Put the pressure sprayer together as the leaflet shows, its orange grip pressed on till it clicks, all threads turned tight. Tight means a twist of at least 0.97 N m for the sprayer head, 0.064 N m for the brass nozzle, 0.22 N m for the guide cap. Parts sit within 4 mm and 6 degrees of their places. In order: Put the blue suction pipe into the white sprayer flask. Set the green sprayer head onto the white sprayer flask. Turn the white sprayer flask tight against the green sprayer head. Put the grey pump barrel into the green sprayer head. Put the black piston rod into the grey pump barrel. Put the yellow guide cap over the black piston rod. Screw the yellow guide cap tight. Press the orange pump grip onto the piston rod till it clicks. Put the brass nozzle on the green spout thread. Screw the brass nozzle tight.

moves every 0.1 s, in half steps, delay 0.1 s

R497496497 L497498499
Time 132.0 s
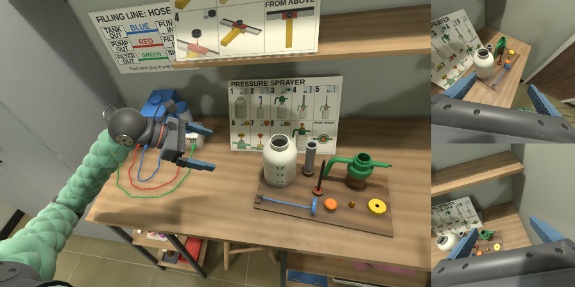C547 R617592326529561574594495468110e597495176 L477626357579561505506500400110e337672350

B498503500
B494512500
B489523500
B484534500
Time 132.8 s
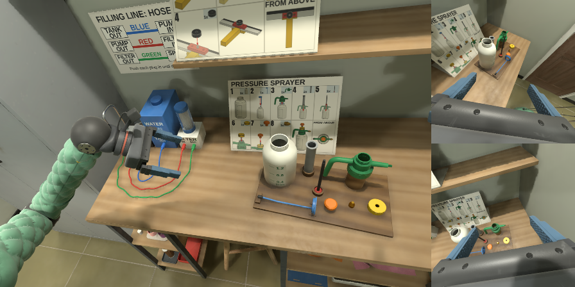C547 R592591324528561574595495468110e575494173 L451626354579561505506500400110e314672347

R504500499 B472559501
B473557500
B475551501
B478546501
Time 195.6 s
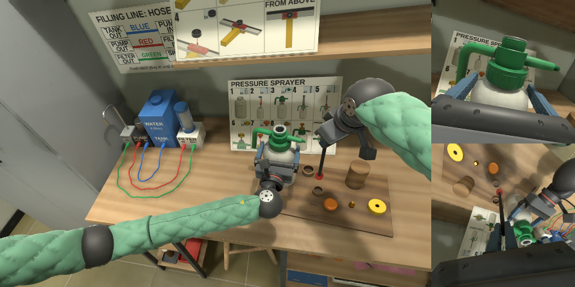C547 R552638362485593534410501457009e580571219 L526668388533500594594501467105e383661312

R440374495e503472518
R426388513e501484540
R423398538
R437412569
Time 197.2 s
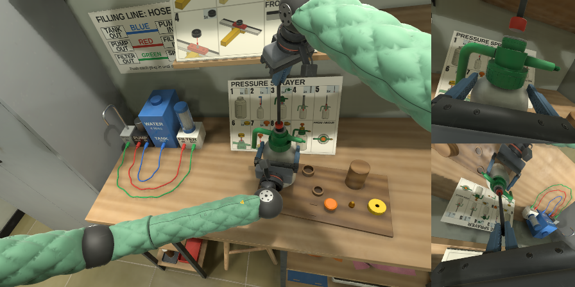C547 R525602387485593534410501457009e576566250 L526668388533500594594501467105e383662312

R499528498
R499534496
R497550497
R497566499
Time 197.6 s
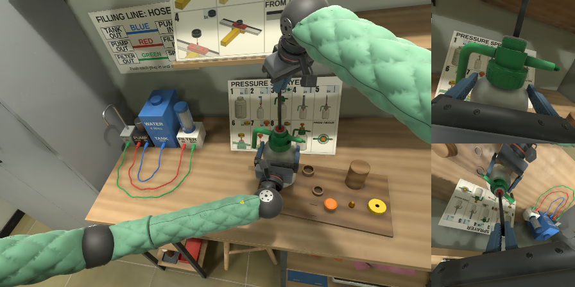C547 R526609387485593534410501457009e576569250 L526668388533500594594501467105e383662312

R497582499
R497588499e492530507
R497588499
R497584499
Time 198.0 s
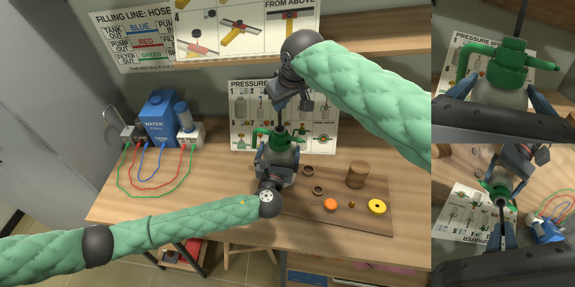C547 R526627387485593534410501457009e575574249 L526668388533500594594501467105e383662312

R497572497
R497550499
R497532499
R497526499
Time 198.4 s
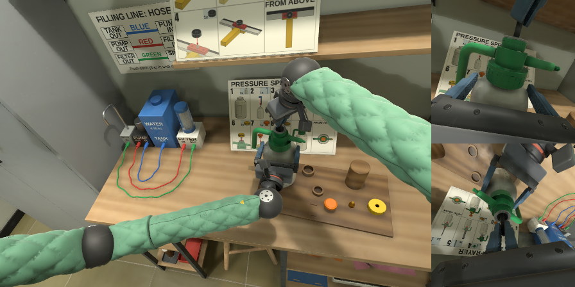C547 R526641387485593534410501457009e574580248 L526668388533500594594501467105e383661312

R497514499
hold
hold
R496496495
R496496495499500498519
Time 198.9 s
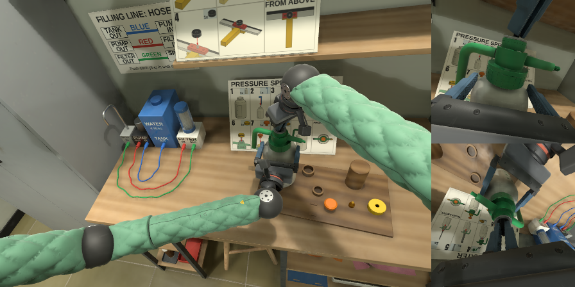C547 R526644387485593534410501457009e574581248 L526668388533500594594501467105e383661312

hold
hold
hold
R497492497500500500538
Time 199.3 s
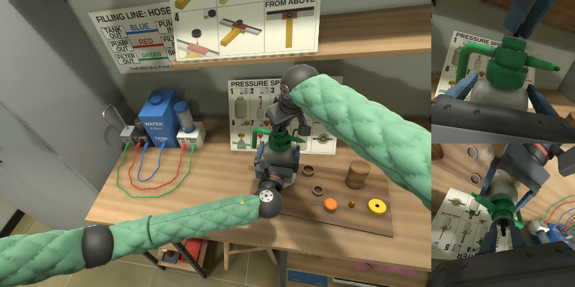C547 R526644386485593534410501457028e574581248 L526668388533500594594501467105e383661312

R504476494500498500500
R513466489497496499500
R532486477496494495500
R551520465493492494500e506492483
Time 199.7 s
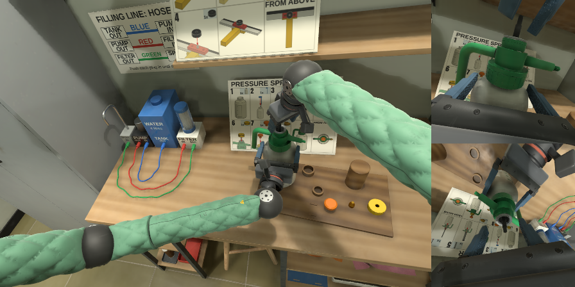C547 R528641385485593533410501456066e575580247 L526668388533500594594501467105e383661312

R572550453490488491500
R585564444489486489500
R590574440489484489500
R592574439489484489500
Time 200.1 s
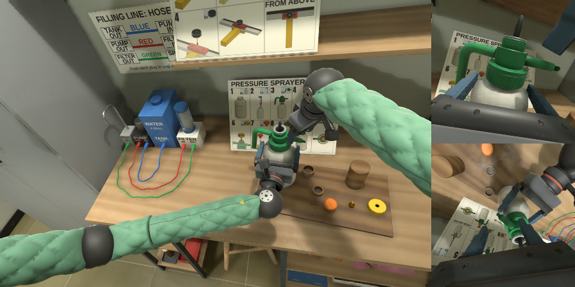C547 R542650377488596526414504448066e577578240 L526668388533500594594501467105e383661312

R590574440488484490500
R593574441488484490500e499510487
R589572442488484490500e499510492
R591572441488484490500e498512494
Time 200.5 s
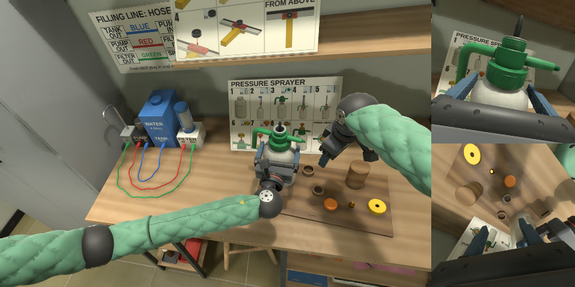C547 R562666364492598517422504438066e578580233 L526668388533500594594501467105e383661312

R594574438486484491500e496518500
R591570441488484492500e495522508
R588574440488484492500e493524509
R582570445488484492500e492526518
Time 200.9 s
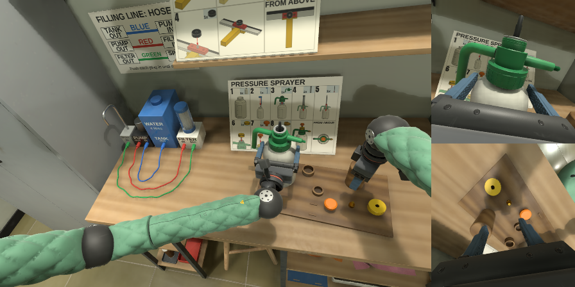C547 R582682352497600507430503429066e578581230 L526668388533500594594501467105e383661312

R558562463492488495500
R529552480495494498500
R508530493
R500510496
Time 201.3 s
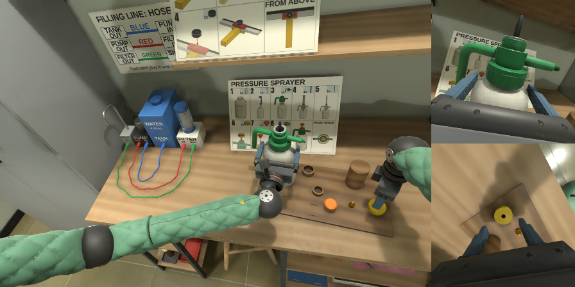C547 R595696344499600500436500423066e576585231 L526668388533500594594501467105e383661312

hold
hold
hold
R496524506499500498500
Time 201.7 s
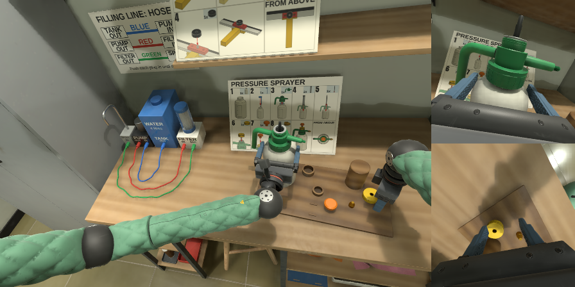C547 R595698344500600500436500423066e576586231 L526668388533500594594501467105e383661312

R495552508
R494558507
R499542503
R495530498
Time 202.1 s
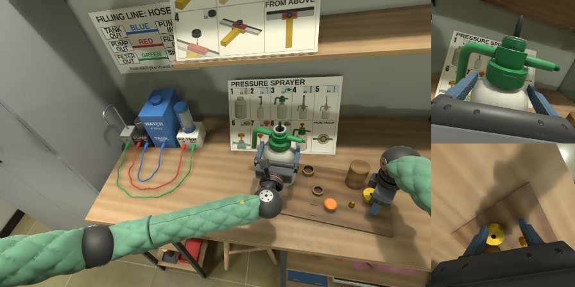C547 R595706346500600500436500423064e574590235 L526668388533500594594501467105e383661312

R494528496498500501476
hold
hold
hold
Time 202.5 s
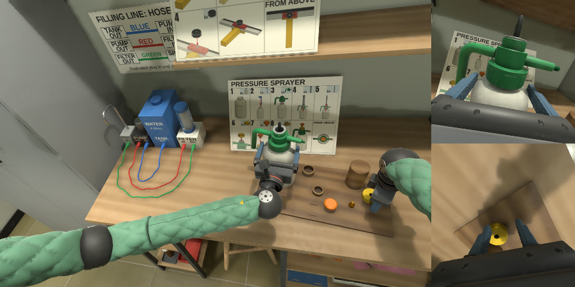C547 R596706347503600503436504423043e574591235 L526668388533500594594501467105e384661312

hold
hold
R489502489
R489476489
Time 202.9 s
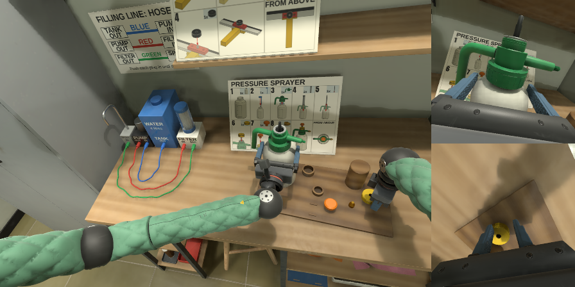C547 R596706346503600503436504423042e574591235 L526668388533500594594501467105e384661312

R493462494495508504500e504488509
R495454498496522501525
R494466496498546501500
R495476498500570500500
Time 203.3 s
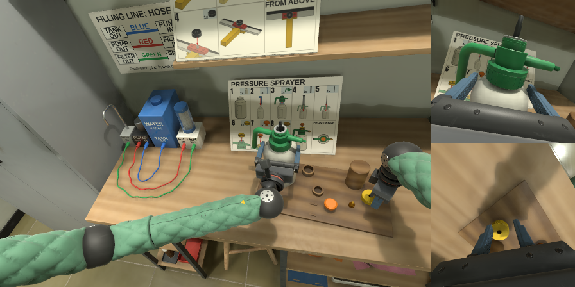C547 R595700346501600500428501431056e576588233 L526668388533499594594501467105e383662312

R497486499501588502500
R498486501501598502500e495512519
R498486501501606502500e495506515 L495500498
R496486500500604500500e495508515
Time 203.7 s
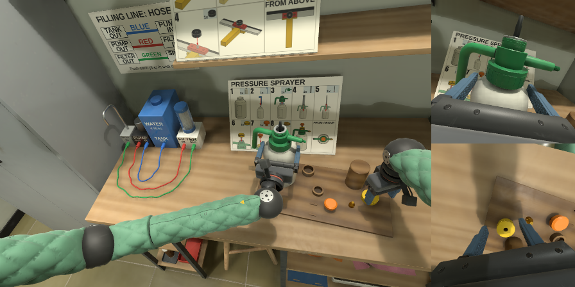C547 R595698346501600500401501488066e576588232 L526668388534499594594501466105e383662312

R496486500500606500500e494512513
R496486500500606500500e494512513
R497486499501606502500e495512515
R498486501501604502500
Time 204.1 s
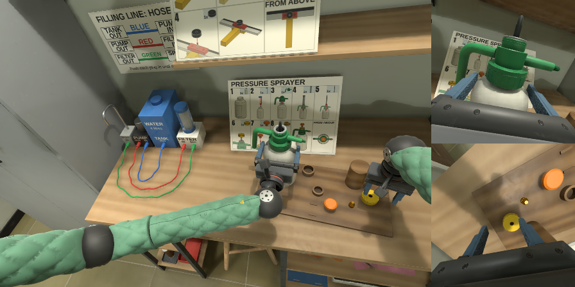C547 R595696346501600500421501561066e576587231 L526668388534499594594500466105e383661312

R498486501500604500500
R496486500500604500500
R496486501500606500500e495512515
R498488505500604500500e495510519
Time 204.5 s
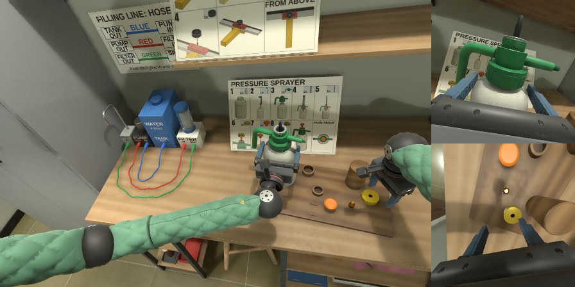C547 R595693346500600500485500599066e576588230 L526668388534499594594501466105e383661312

R496490519500602500500e491514531
R495494532500598500500
R494496534500582500500
R495496526499560498500
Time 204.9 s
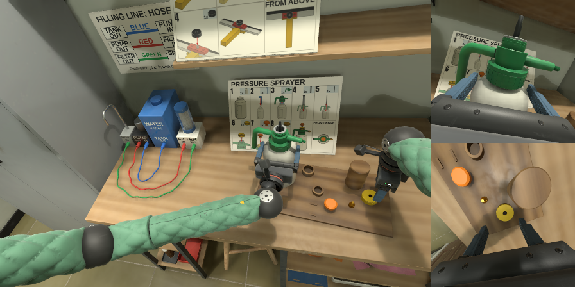C547 R594692351500600500553500585066e575589233 L526668388534499594594501466105e383661312

R496494512501534497500
R497496503502512499500
hold
R497496499500500500500
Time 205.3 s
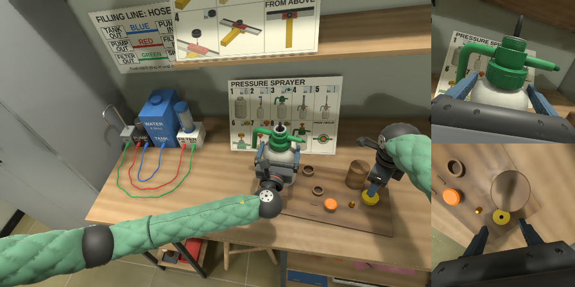C547 R594692354501600500570499571066e574591236 L526668388534499594594501466105e383661312

hold
hold
R497520497
R494546496
R493562494
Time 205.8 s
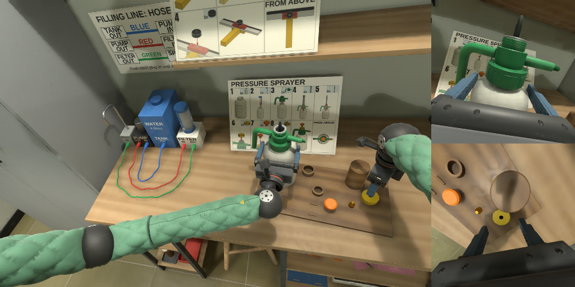C547 R594694354501600500570499571066e574592236 L526668388534499594594500466105e383661312

R494562496500500500500e480538538
R496554495e481532535
R497536499500500500500
R497518499
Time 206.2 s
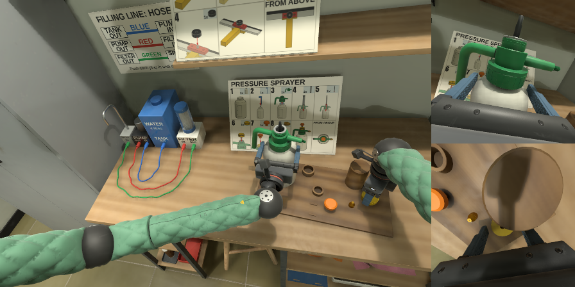C547 R594707353500600500570500571066e571597240 L526668388534500594594501466105e383661312

hold
hold
R497494497500500500475
hold
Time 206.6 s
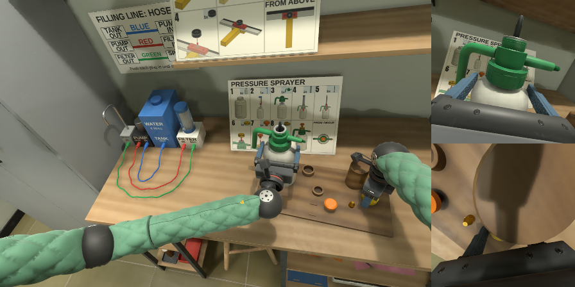C547 R594710353500600500570500571066e570598240 L526668388534500594594501466105e383661312

R497496499
hold
hold
hold
hold
R497496499500500500490
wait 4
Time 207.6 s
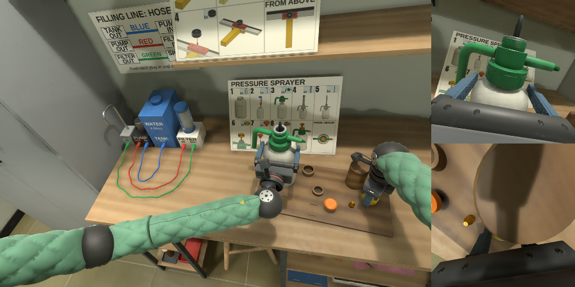C547 R594710353500600499570500571048e570599241 L526668388534500594594501466105e383661312

hold
R497466497500488500500
R496434495500470500500
R497402493500442500500
R494384490500414500500e519452482
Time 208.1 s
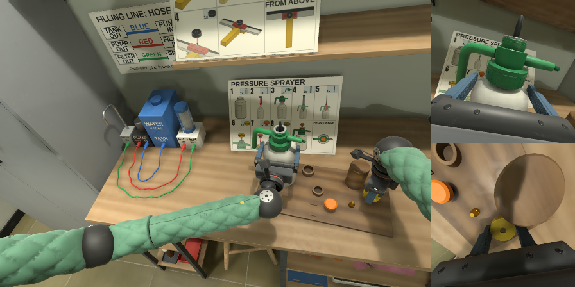C547 R593702352500600499559500581048e572596238 L526668388534500594594501466105e383661312

R495370487500398500500e521444481
R495370487500394500500e517448478
R496364489500392500500e515452483
R493368488498394501500e512456487
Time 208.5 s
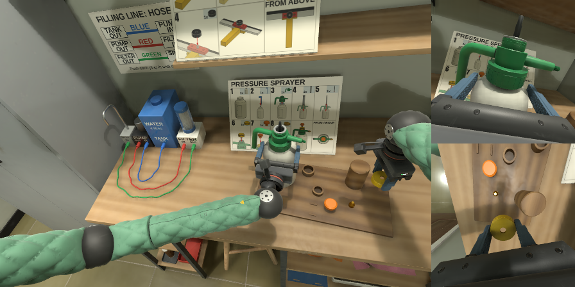C547 R593676350501600500490500600048e577583230 L526668388534499594594501466105e383661312

R493366488498392501500e510458488
R493368488498392501500e508460488
R488372490498390501500e506464493
R478384493498392501500e504472500
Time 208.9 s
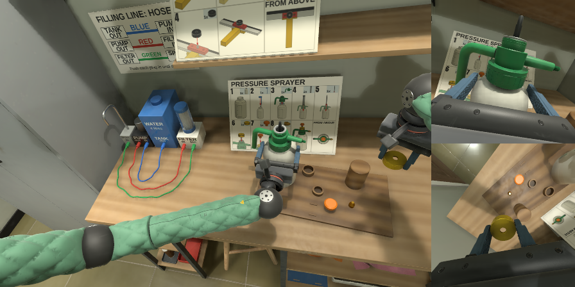C547 R592649348501600500423501564048e580572223 L526668388534499594594501466105e383662312

R461404500498394501500e502480506
R438426507500394500500e501488519
R414450516500392500500e499498524
R396472521498394501500e497502537
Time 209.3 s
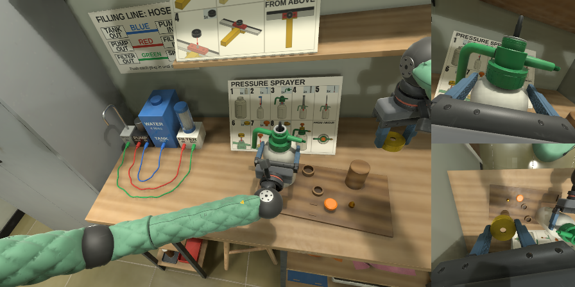C547 R583631348501600500400501491048e581566221 L526668388534499594594501466105e383661312

R386486531498394501500
R383492541500394500500
R387498552501394502500
R391498563501392502500
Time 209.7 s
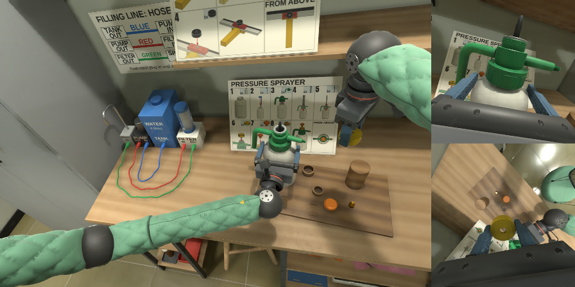C547 R560629355501600500436500423048e580567229 L526668388534499594594501466105e383661312

R400496575500394500500e479512602
R404496584500392500500
R410494588500396500500
R412498588500396500500
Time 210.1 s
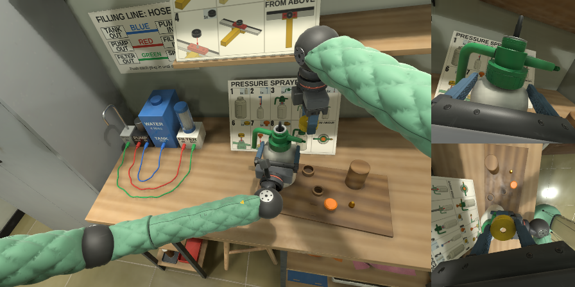C547 R540629372500600499507499400048e576569248 L526668388534499594594501466105e383661312

R427504573502408499500
R447514552502426499500e471510569
R471526526501448502500e482508541
R488532509501466502500e489512521
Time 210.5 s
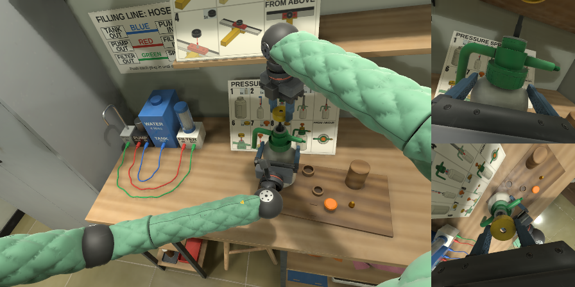C547 R526632386501600499563499423048e570571266 L526668388534499594594501466105e383661312

R497522499500484500500e492518512
R497508497e493514509
Re495506508
hold
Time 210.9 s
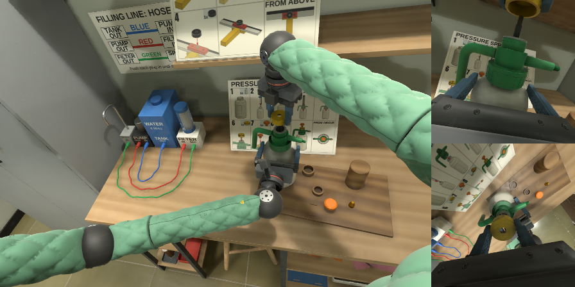C547 R526636386500600499571499430048e569573268 L526668388534499594594501466105e383661312

hold
R498504501502500499500
R500514500
R499522498
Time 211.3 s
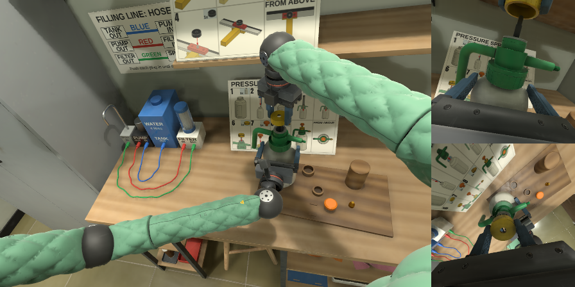C547 R526637386501600500571499430048e569573268 L526668388534499594594501466105e383661312

R497524499
R497526499
R497524499
R497512497
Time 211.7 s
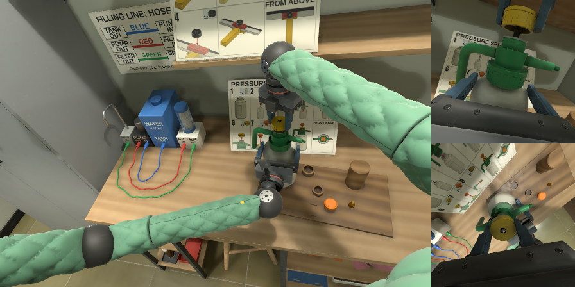C547 R526643386501600500571499430048e568575268 L526668388534500594594501466105e383661312

R497502497
R497498499
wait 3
R499496498
hold
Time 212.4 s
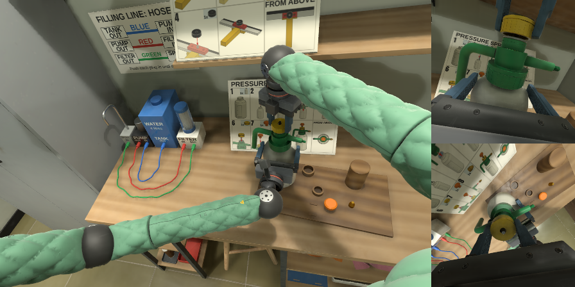C547 R526644386501600500571499430048e568576268 L526668388534499594594501466105e383661312

R499500498
R497504499
R497506497
R495504498
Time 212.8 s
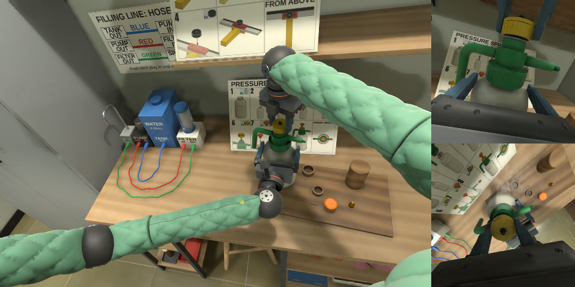C547 R527645386501600500571499430048e568577268 L526668388534500594594501466105e383661312

R495504498
R495504498
hold
hold
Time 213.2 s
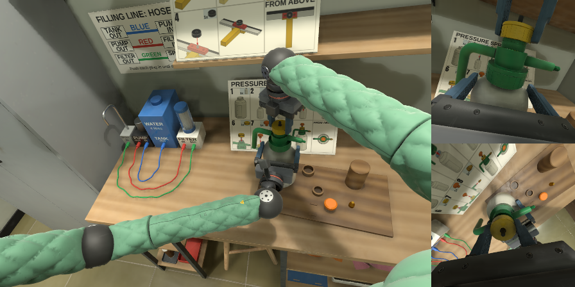C547 R526646386501600500571500430048e568577268 L526668388534499594594500466105e383661312

hold
R495500498
R496498500
hold
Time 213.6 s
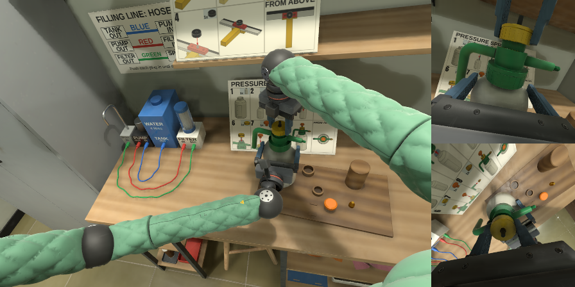C547 R526647386501600500571499430048e568577268 L526668388534500594594501466105e383661312

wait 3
R495496498
hold
R496496495
hold
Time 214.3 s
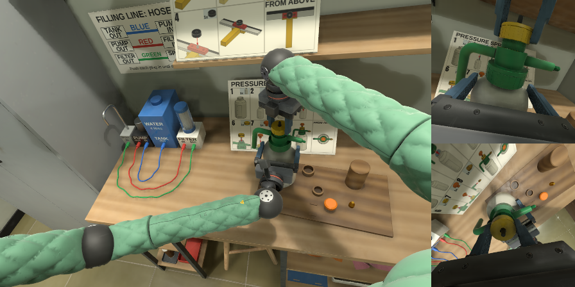C547 R526646386501600500571499430048e568577268 L526668388534500594594501466105e383661312

R499496496
R499496498
R500496500
hold
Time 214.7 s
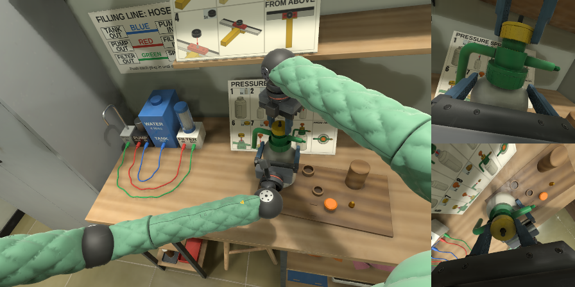C547 R526646386501600500571500430048e568577267 L526668388534500594594501466105e383661312

R496496501
hold
R494498500
hold
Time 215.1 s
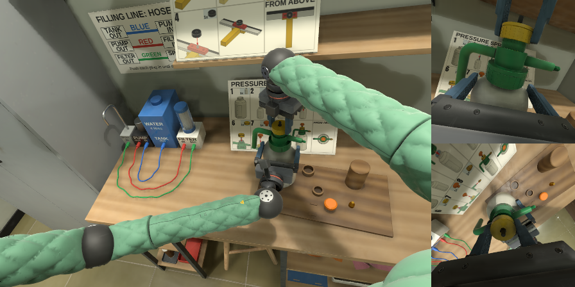C547 R526646386501600500571499430048e568577268 L526668388534500594594501466105e383661312

R495496498
R497496497
R497498497
R497500499
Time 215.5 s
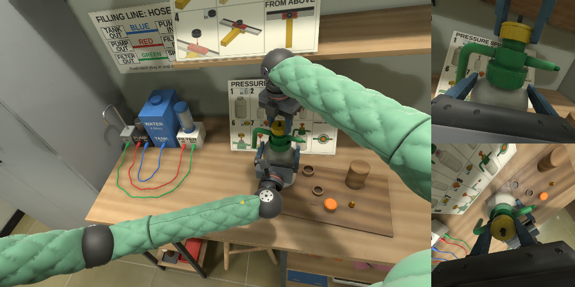C547 R526646386501600500571499430048e568577268 L526668388534500594594501466105e383661312

R497500499
R497500499
hold
hold
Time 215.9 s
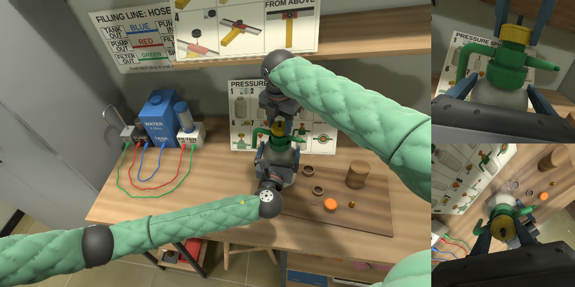C547 R526647386501600500571499430048e568578268 L526668388534500594594501466105e383661312

hold
R497500499
R497506499500506500500
R497506497500544500500
R497504499500584500500e493514509
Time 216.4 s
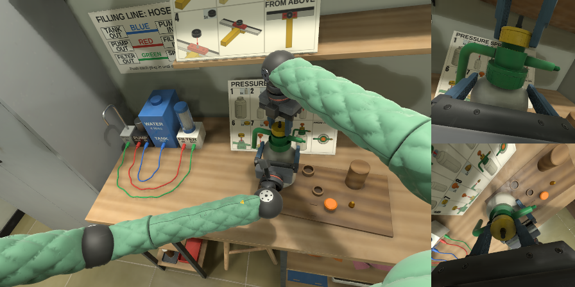C547 R526648386501600500568500426048e568578268 L526668388534500594594501466105e383661312

R497504499500604500500
R497504499500610500500
R497502499500612500500e492520507
R497502499500612500500
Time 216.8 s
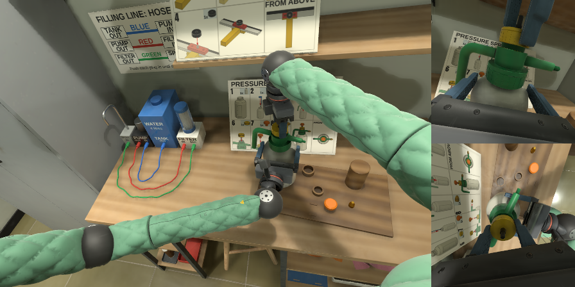C547 R526648386501600500501500400048e568580267 L526668388534499594594501466105e383661312

R497502499500614500500
R497502499500614500500e492518507
R497502499500614500500
R497502499500610500500
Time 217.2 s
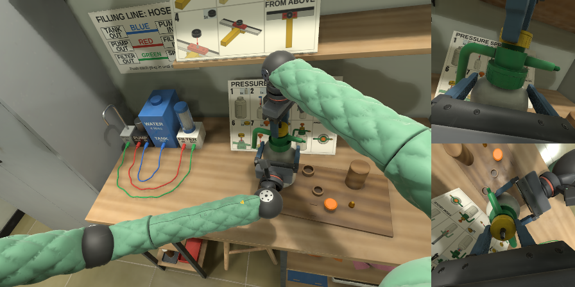C547 R526648386500600500429500430048e567583267 L526668388534500594594501466105e383661312

R497502499500612500500
R497502499500612500500e491520505
R497502499500610500500
R496502500500612500500
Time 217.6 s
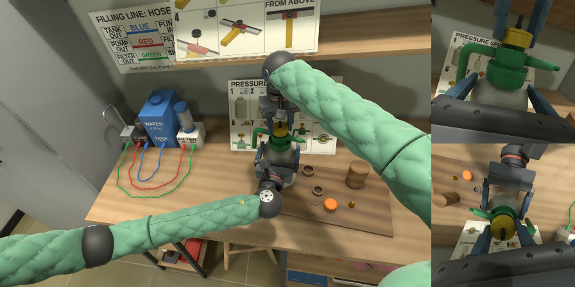C547 R526648386500600500400500502048e566586266 L526668388534500594594501466105e383661312

R497502499500612500500
R497502499500612500500e491520505
R497502499502610499500
R496502500502610499500
